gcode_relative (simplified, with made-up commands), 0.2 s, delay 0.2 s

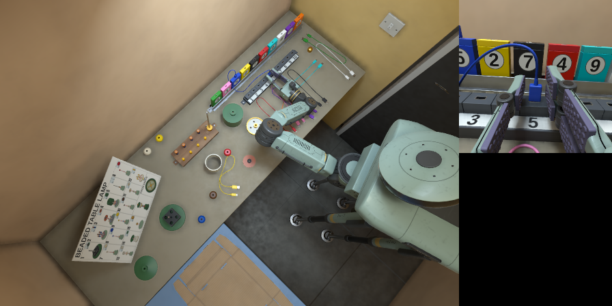R 719 -336 67, 97 -25 -1, -25 -97 5, 27. Base. Camera 564 418 1440, 10 -21 -97, -87 -49 1

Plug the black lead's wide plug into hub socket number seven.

G91 G1 X-17.1 Y5.2 Z7.5
